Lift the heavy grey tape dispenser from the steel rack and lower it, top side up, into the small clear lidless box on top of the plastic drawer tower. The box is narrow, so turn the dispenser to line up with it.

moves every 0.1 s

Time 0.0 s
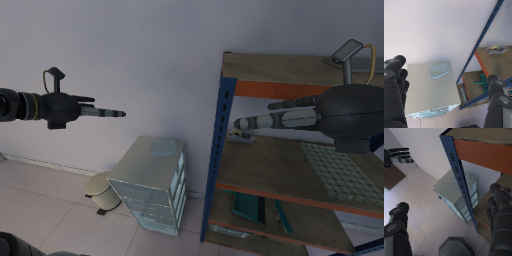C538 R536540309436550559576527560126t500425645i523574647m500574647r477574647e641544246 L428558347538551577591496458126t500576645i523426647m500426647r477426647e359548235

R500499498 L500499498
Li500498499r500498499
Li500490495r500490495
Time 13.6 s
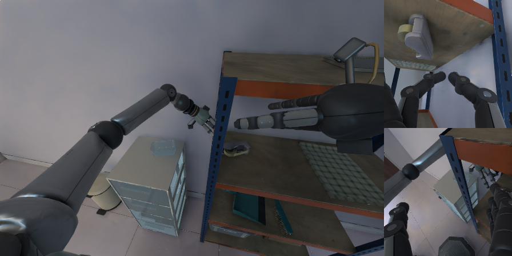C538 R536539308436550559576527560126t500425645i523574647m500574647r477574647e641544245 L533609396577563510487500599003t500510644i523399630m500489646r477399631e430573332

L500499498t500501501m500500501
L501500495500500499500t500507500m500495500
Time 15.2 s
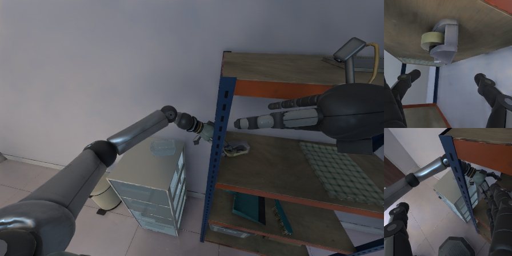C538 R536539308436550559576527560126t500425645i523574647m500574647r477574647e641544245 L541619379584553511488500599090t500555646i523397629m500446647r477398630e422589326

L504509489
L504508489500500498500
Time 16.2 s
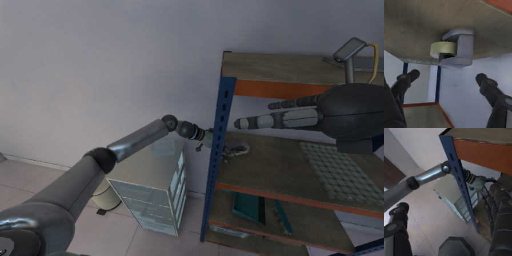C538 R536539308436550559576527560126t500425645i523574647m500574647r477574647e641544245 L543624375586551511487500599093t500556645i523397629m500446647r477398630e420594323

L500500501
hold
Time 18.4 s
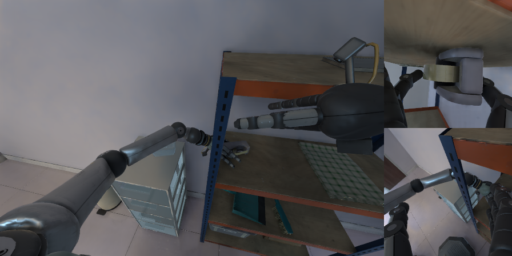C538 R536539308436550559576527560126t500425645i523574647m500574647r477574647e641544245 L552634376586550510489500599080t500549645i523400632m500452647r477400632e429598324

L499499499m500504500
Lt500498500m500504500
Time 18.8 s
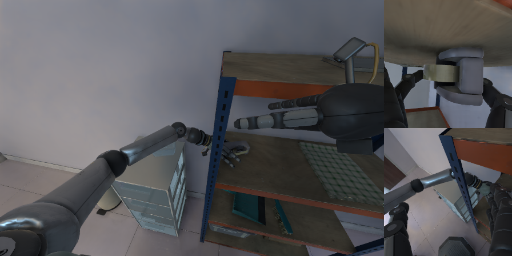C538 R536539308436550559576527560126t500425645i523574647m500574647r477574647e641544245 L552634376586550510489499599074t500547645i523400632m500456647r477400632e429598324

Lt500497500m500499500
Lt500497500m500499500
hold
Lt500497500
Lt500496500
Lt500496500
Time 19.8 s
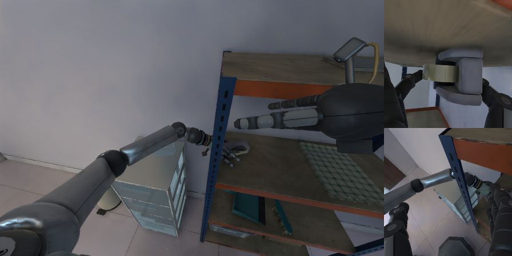C538 R536539308436550559576527560126t500425645i523574647m500574647r477574647e641544245 L552634376586550510489499599067t500541645i523402633m500456647r477401633e429598324

Lt500469491i500505504m500547485r500505504
Lt500466490i500505504m500549483r500504503
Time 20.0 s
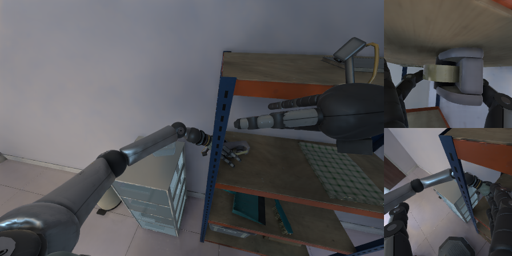C538 R536539308436550559576527560126t500425645i523574647m500574647r477574647e641544245 L552634376586550510489499599066t500541645i523405635m500457647r477407637e429598324

Li500505504r500503502
Li500504503r500502501
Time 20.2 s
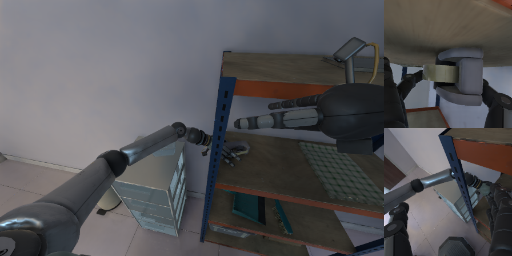C538 R536539308436550559576527560126t500425645i523574647m500574647r477574647e641544245 L552634376586550510489500599065t500540645i523408638m500457647r477410639e429598324

Li500503502r500501500
L498498499499500500500
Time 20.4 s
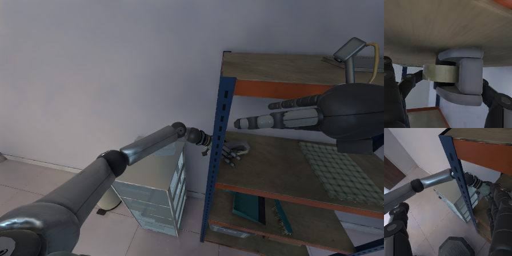C538 R536539308436550559576527560126t500425645i523574647m500574647r477574647e641544245 L552634376586550510489500599065t500540645i523410639m500457647r477414642e429598324

L498498499498500499500
L498497500496500499500i500501501
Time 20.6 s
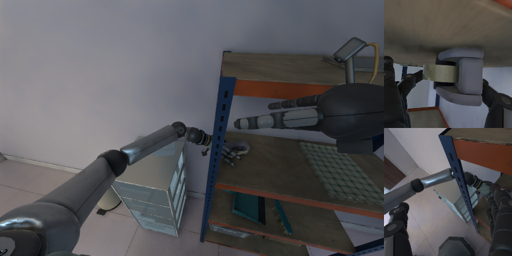C538 R536539308436550559576527560126t500425645i523574647m500574647r477574647e640544245 L552634376586550509489501599065t500540645i523411640m500457647r477416643e429598324

L498496501494500499500
L498495502491500499500
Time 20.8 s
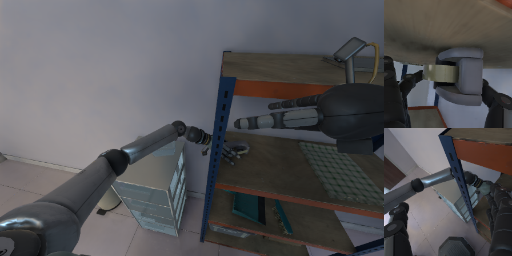C538 R536539308436550559576527560126t500425645i523574647m500574647r477574647e640544245 L552634376587550507489505599065t500540645i523411640m500457647r477416643e430597324

L498494503488500499500
L498494504487500498500
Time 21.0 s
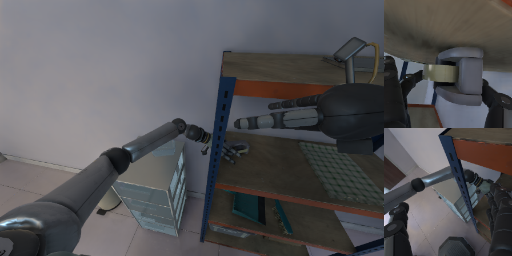C538 R536539308436550559576527560126t500425645i523574647m500574647r477574647e641544245 L551633377587549502489515598065t500540645i523412641m500457647r477416643e432596325

L498494505486500498500
L499494505485500498500
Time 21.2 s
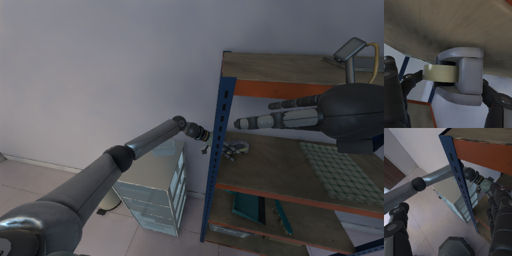C538 R536539308436550559576527560126t500425645i523574647m500574647r477574647e641544245 L551632378588548497490525596065t500540645i523413641m500457647r477416643e435594326

L499494506484500498500
L499494506484500498500
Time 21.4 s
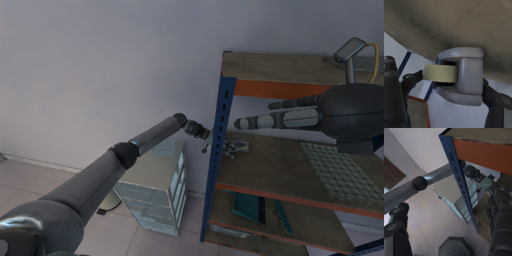C538 R536539308436550559576527560126t500425645i523574647m500574647r477574647e641544245 L551631380588546491490537592065t500540645i523413641m500457647r477416643e440591328

L498495506485500498500
L498496505485500498500
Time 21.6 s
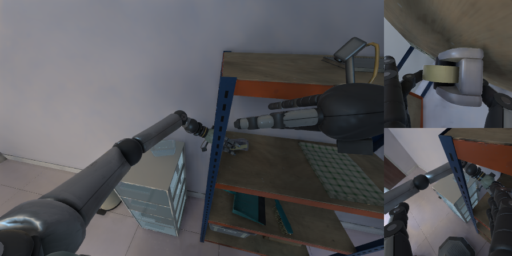C538 R536539308436550559576527560126t500425645i523574647m500574647r477574647e641544245 L551631381589543485491549587065t500540645i523413641m500457647r477416643e445588329

L499498504484500498500
L499498504484500498500
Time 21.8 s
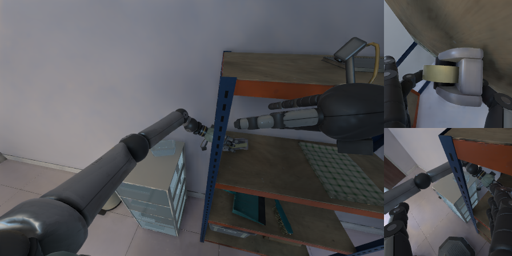C538 R536539308436550559576527559126t500425645i523574647m500574647r477574647e641544244 L551631383590540480492559580065t500540645i523413641m500457647r477416643e453583330

L499496506486499499500
L498495506488499499500
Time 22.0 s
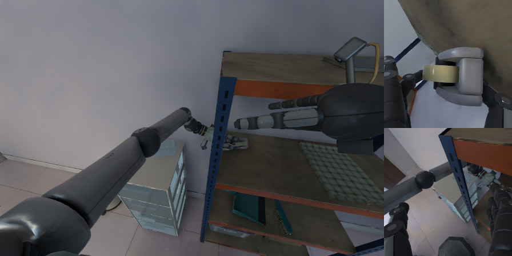C538 R536539308436550559576527559126t500425645i523574647m500574647r477574647e640544244 L551630384590536476492568573065t500540645i523413641m500457647r477416643e463577330

L497496504490500498500
L496498501492501499500
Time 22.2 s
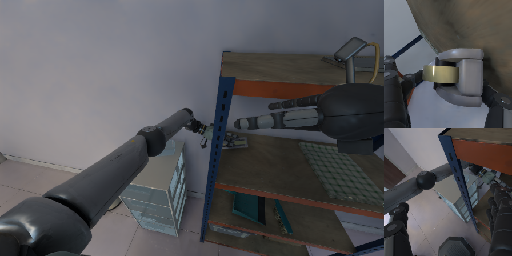C538 R536539308436550559576527560126t500425645i523574647m500574647r477574647e640544245 L550630386590533473492574567065t500540645i523413641m500457647r477416643e466577330

L496497499494501499500
L497497498496500499500
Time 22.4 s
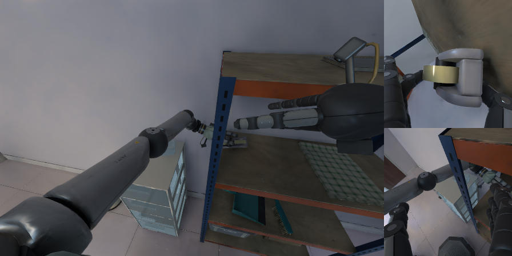C538 R536539308436550559576527560126t500425645i523574647m500574647r477574647e640544245 L550630386590532471493577563065t500540645i523413641m500457647r477416643e468577329

hold
hold
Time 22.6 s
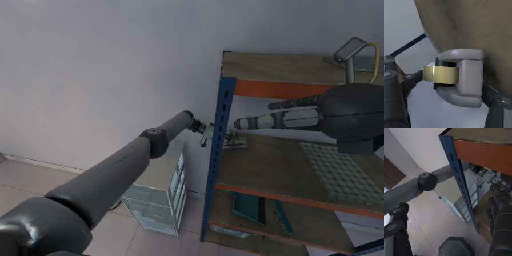C538 R536539308436550559576527560126t500425645i523574647m500574647r477574647e640544244 L550630386590531470493579561065t500540645i523413641m500457647r477416643e468577329

L498497497
hold
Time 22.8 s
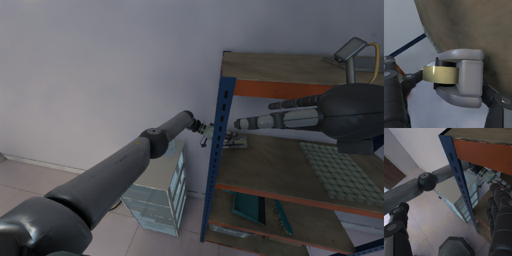C538 R536539308436550559576527560126t500425645i523574647m500574647r477574647e640544244 L550630386590531470493579562065t500540645i523413641m500457647r477416643e468577329

L498498497t500476495m500536491r500497498
Lt500493499m500511499r500499499
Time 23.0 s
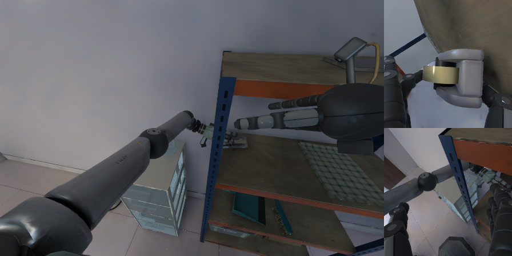C538 R536539308436550559576527560126t500425645i523574647m500574647r477574647e640544244 L550630387590531471493579562066t500541645i523413641m500457647r477416643e468578329

L498497496t500501500i500499500m500500501r500499500e496501501
L498497497502500500500m500499500e492500502
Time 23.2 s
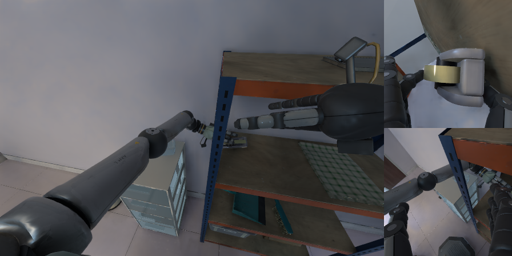C538 R536539308436550559576527560126t500425645i523574647m500574647r477574647e640544245 L550630386590531471493578562069t500544645i523413641m500457647r477417644e467577329

L498498499504500500500t500499500e492500502
L498499501506500500500t500499500m500498500
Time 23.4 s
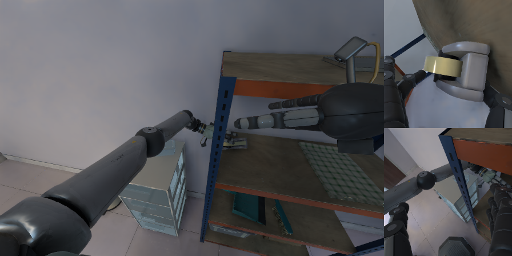C538 R536539308436550559576527560126t500425645i523574647m500574647r477574647e640544245 L551630387590532472493576565069t500543645i523413641m500456647r477416643e465577330

L497501502508500501500t500504500i500498499m500496500r500496498
L497501503509501501500t500509500i500493495m500493500r500491494
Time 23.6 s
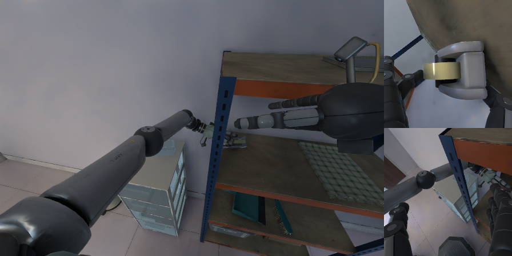C538 R536539308436550559576527560126t500425645i523574647m500574647r477574647e640544245 L550630388590535473493572569074t500546645i523411640m500454647r477413641e464577330

L497501503509501501500t500511500i500490493m500493500r500491494
L498501502508500501500t500509500i500491493m500496500r500488491
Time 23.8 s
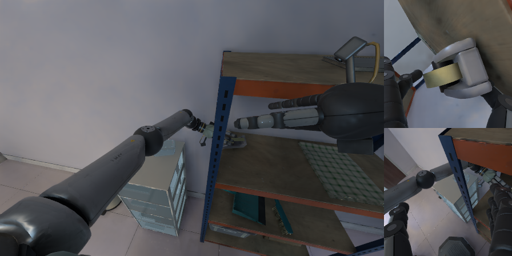C538 R536539308436550559576527560126t500425645i523574647m500574647r477574647e640544245 L550631390589537475493567574086t500553645i523406637m500449647r477408638e464576330

L498501502508500500500m500500499r500491493
L498501502508501500500i500493494m500501500r500495496
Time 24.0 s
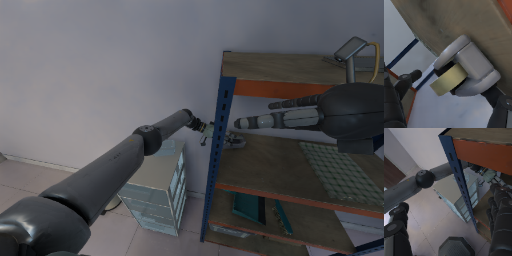C538 R536539308436550559576527560126t500425645i523574647m500574647r477574647e640544245 L550631391589538477493562578089t500556645i523401633m500450647r477402633e463576331

L497501502508501501500t500499500r500495496
L497500503509500502500t500497500i500497497r500496496
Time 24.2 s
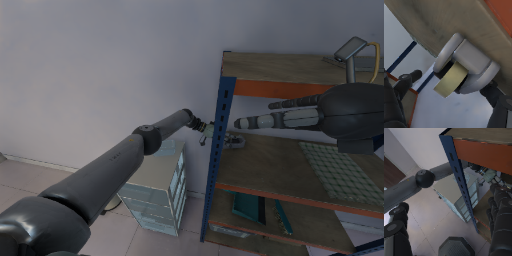C538 R536539308436550559576527560126t500425645i523574647m500574647r477574647e640544245 L550632392589541479493557582088t500555645i523400631m500450647r477400632e462576331

L498499503510500502500t500496500m500501500
L498496501512501502500t500496500m500504500r500498498
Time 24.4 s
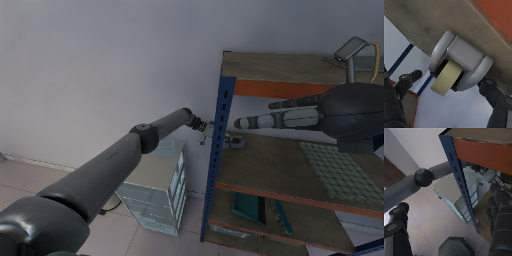C538 R536539308436550559576527560126t500425645i523574647m500574647r477574647e640544245 L550632393588544482493550586085t500553645i523400632m500450647r477401633e460575332

L498494499514502503500t500490501i500500499m500515500r500499499
L498492498516502504500t500498500i500497497m500502500r500496496
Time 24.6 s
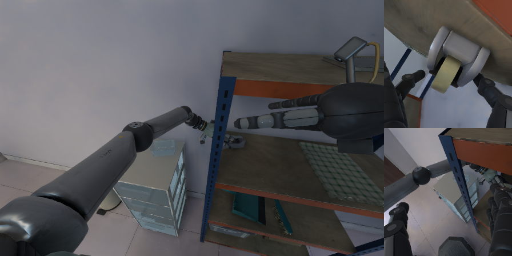C538 R536539308436550559576527560126t500425645i523574647m500574647r477574647e640544245 L550631393587548486493540591074t500549645i523402633m500458647r477402633e455574332

L499491497517501504500t500497500m500501500r500496496
L499490497516501504500t500499500m500499500
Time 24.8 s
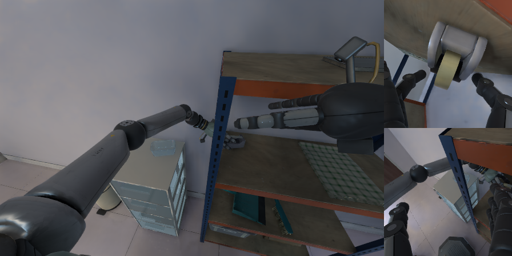C538 R536539308436550559576527560126t500425645i523574647m500574647r477574647e641544245 L550629393585552492493527596075t500549645i523402633m500456647r477402633e449573333

L499490496515501504500t500497500m500503500
L500491496513501504500t500496500m500504500
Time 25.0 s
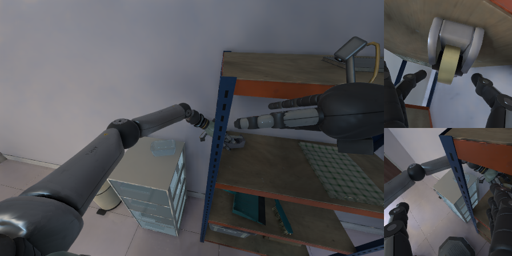C538 R536539308436550559576527560126t500425645i523574647m500574647r477574647e641544245 L550627393583555497493516598072t500548645i523402633m500458647r477402633e444571334

L500492496511500504500t500494500m500505500
L500493496510500504500t500496500m500505500
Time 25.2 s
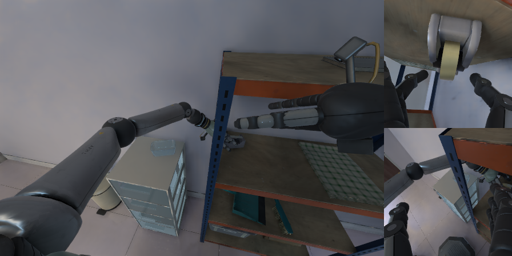C538 R536539308436550559576527560126t500425645i523574647m500574647r477574647e641544245 L550626392581558501493508599067t500545645i523402633m500460647r477402633e441570334

L499495497508500503500t500495500m500505500
L499497498505500502500t500496500m500505500
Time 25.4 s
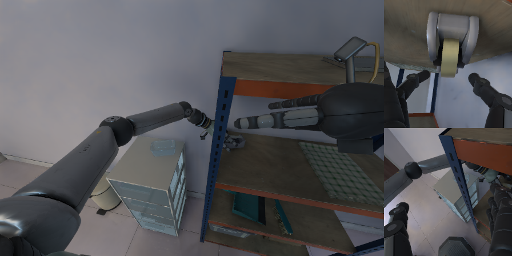C538 R536539308436550559576527560126t500425645i523574647m500574647r477574647e641544245 L550625392580560505493502600062t500543645i523402633m500463647r477402633e439569334

L499498498503500501500t500496500
L499498499502500501500t500495500
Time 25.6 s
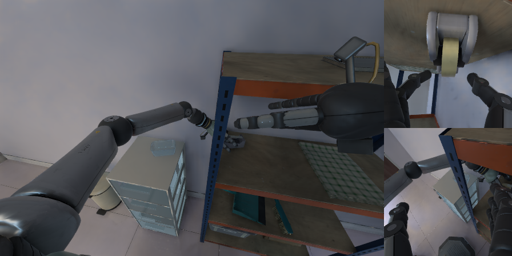C538 R536539308436550559576527560126t500425645i523574647m500574647r477574647e641544245 L550625392580560505493501600058t500541645i523402633m500465647r477402633e438569334

L498499499t500495500
Lm500506499r500496496
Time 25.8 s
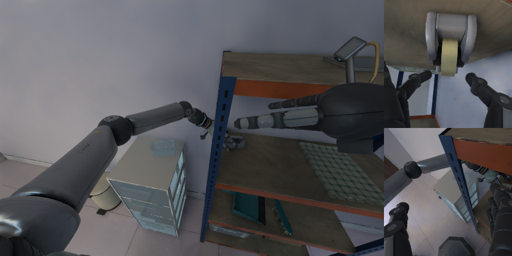C538 R536539308436550559576527560126t500425645i523574647m500574647r477574647e641544245 L550625392579561506493500600054t500538645i523402633m500466647r477402633e438569334

Lt500493499i500499499m500512498r500499499
Lt500498500i500496496m500502500r500496496
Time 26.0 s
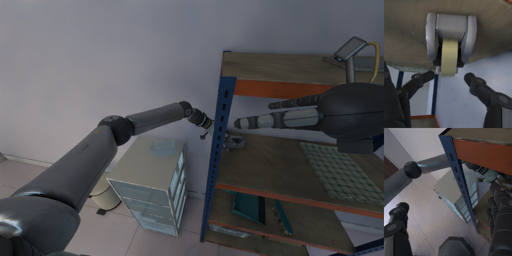C538 R536539308436550559576527560126t500425645i523574647m500574647r477574647e641544245 L550625392579561506493500600044t500535645i523402633m500473646r477403634e438569334

L500502498t500496500m500501500
L500504498t500495500m500503501
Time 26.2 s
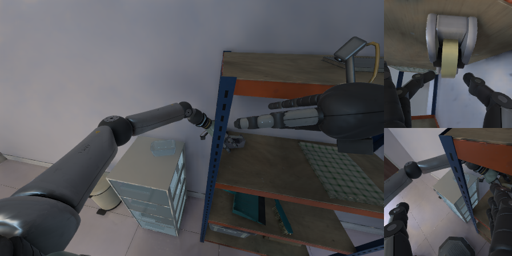C538 R536539308436550559576527560126t500425645i523574647m500574647r477574647e641544245 L550626392579561506493500600044t500534645i523402633m500472646r477403634e438569334

hold
L499500499500499500500t500495500m500505500
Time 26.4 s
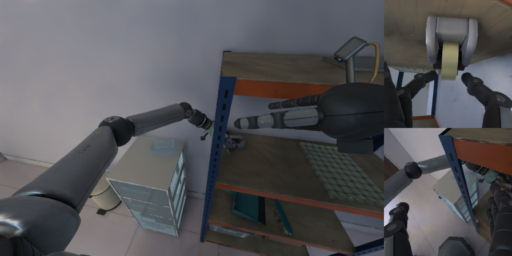C538 R536539308436550559576527560126t500425645i523574647m500574647r477574647e640544245 L550626392579561506492500600038t500531645i523402633m500475647r477403634e438569334

Lt500495500m500505500
Lt500495500m500505500
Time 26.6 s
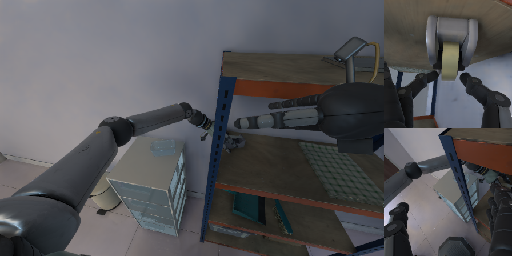C538 R536539308436550559576527560126t500425645i523574647m500574647r477574647e641544245 L550626392579561507492500600033t500528645i523402633m500478647r477403634e438569334

Lt500495500m500505500
Lt500495500m500505500
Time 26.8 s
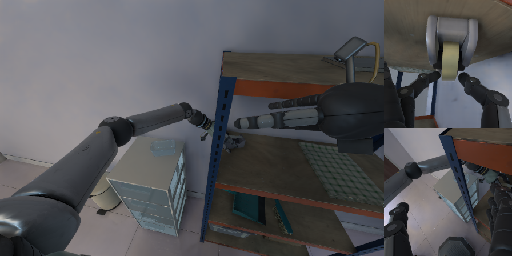C538 R536539308436550559576527560126t500425645i523574647m500574647r477574647e641544245 L550626392579561507492500600027t500525645i523402633m500481647r477403634e438569334

Lt500495500m500505500
Lt500495500m500505500
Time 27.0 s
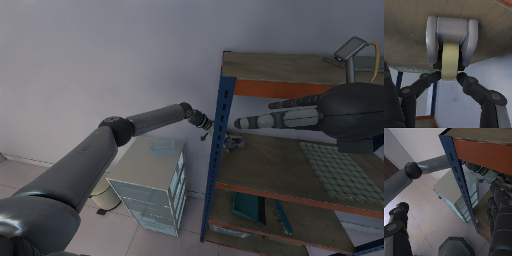C538 R536539308436550559576527560126t500425645i523574647m500574647r477574647e641544245 L550626392579561507492500600022t500523645i523402633m500483647r477403634e438569334

Lt500495500m500505500
Lt500495500m500500499
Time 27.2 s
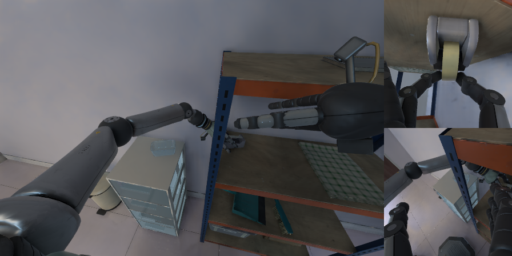C538 R536539308436550559576527560126t500425645i523574647m500574647r477574647e641544245 L550626392579561506492500600018t500520645i523402633m500484647r477403634e438569334

Lt500495500m500500499
Lt500495500
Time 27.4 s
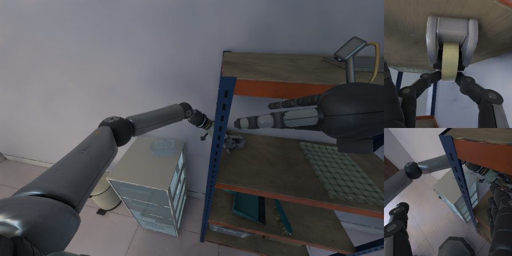C538 R536539308436550559576527560126t500425645i523574647m500574647r477574647e641544245 L550626392579561507492500600017t500518645i523402633m500483647r477403634e438569334

Lt500494498i500496496m500513496r500496496
Lt500484493i500499499m500530486r500498498
Lt500475486i500502501m500542474r500501501
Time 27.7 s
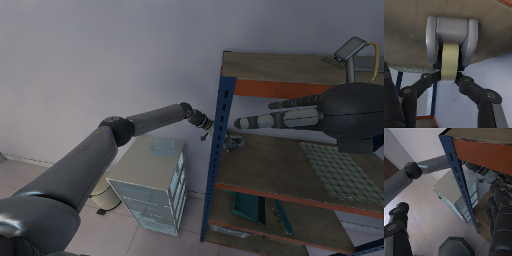C538 R536539308436550559576527560126t500425645i523574647m500574647r477574647e641544245 L550626392579561506492500600013t500517645i523403634m500485646r477403634e438569334

Lt500473485i500504503m500542472r500504503
Li500504503m500542472r500505503
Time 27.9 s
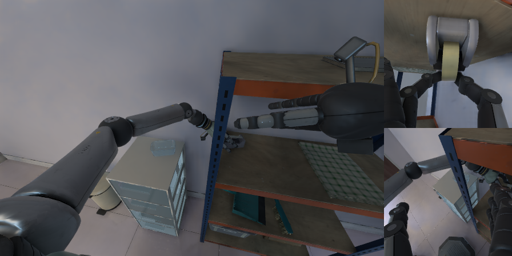C538 R536539308436550559576527560126t500425645i523574647m500574647r477574647e640544245 L550627392579561507492500600012t500516644i523407637m500486646r477405636e438569334

Lt500473485i500502502r500505503
L498498499i500501501r500506504
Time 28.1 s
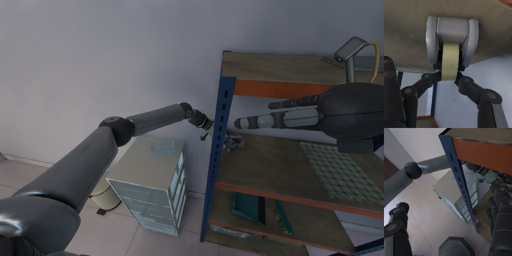C538 R536539308436550559576527560126t500425645i523574647m500574647r477574647e640544245 L550627392579561506492500600012t500516644i523410639m500486646r477409638e438569334

Lr500507504
L498495499
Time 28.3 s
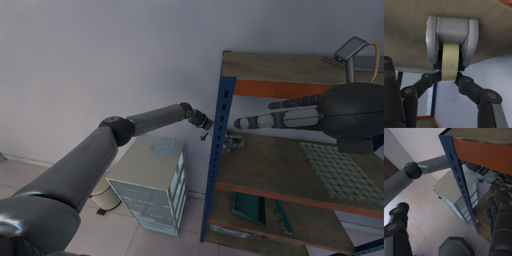C538 R536539308436550559576527560126t500425645i523574647m500574647r477574647e640544245 L550627392579561506492500600012t500516644i523410639m500486646r477412640e438569334

L497491499i500501501r500505503
L496486499r500505503
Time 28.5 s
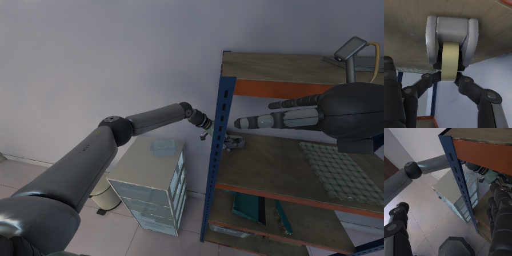C538 R536539308436550559576527560126t500425645i523574647m500574647r477574647e640544245 L550626391579561506492500600012t500516644i523411640m500486646r477416642e438569334

L493482500
L489481500500500500500
